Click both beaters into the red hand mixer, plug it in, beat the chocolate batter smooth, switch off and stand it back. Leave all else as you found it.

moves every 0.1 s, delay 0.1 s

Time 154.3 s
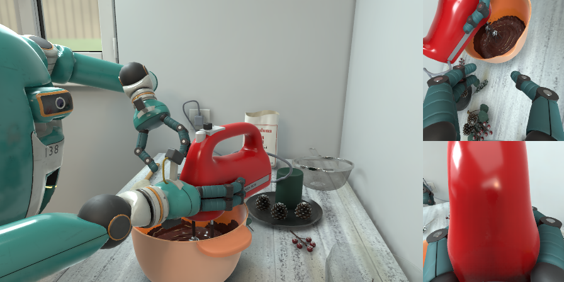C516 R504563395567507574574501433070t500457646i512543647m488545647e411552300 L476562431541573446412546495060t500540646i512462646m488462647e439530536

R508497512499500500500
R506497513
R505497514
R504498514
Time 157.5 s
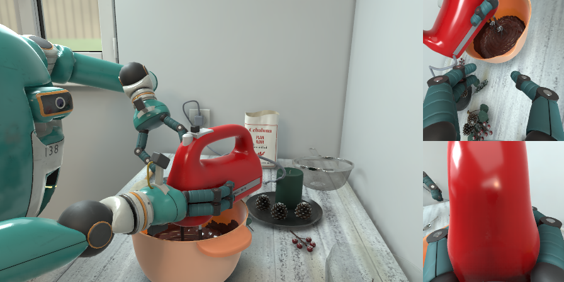C516 R499563391566507574575500433070t500457646i512543647m488545647e407547297 L476562431541573446412546495060t500540646i512462646m488462647e439530536

R511497509
R509498509500501500500
R505498506
R502498502500500500500
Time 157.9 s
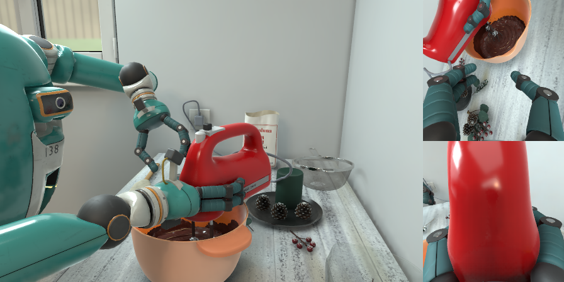C516 R503563395567507574574500433070t500457646i512543647m488545647e410552300 L476562431541573446412546495060t500540646i512462646m488462647e439530536

hold
hold
hold
hold
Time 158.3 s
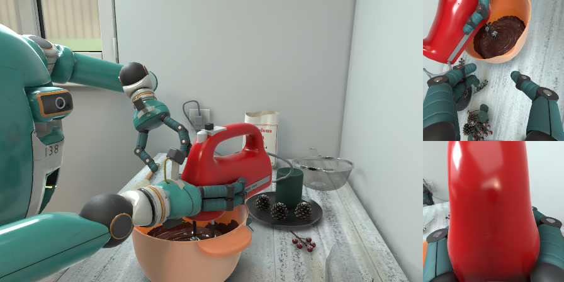C516 R503563395567508574574500433070t500457646i512543647m488545647e411551300 L476562431541573446412546495060t500540646i512462646m488462647e439530536

hold
hold
hold
hold
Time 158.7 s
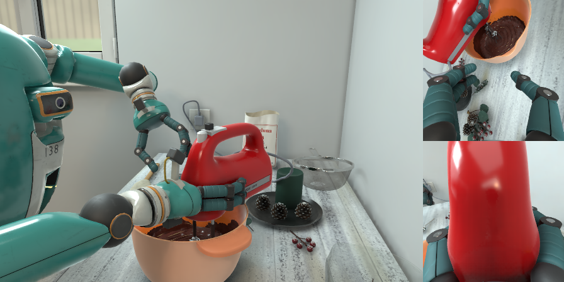C516 R503563395567508574574500433070t500457646i512543647m488545647e411551300 L476562431541573446412546495060t500540646i512462646m488462647e439530536

hold
hold
hold
hold
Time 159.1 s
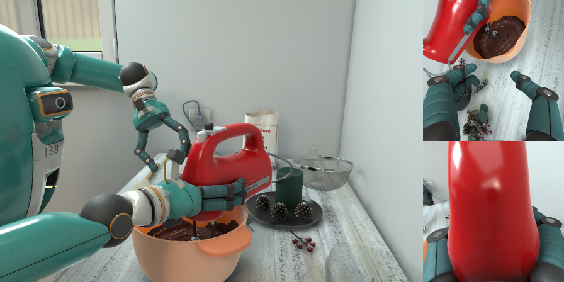C516 R503563395567508574574500433070t500457646i512543647m488545647e411551300 L476562431541573446412546495060t500540646i512462646m488462647e439530536

hold
hold
hold
hold
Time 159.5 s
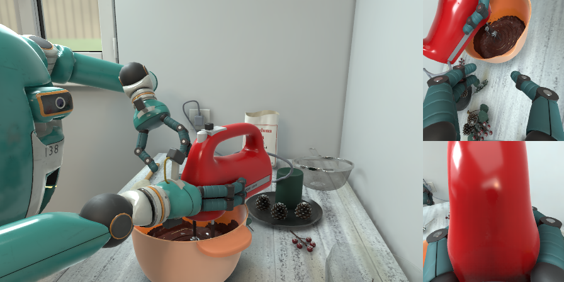C516 R503563395567508574574500433070t500457646i512543647m488545647e411551300 L476562431541573446412546495060t500540646i512462646m488462647e439530536

hold
hold
hold
hold
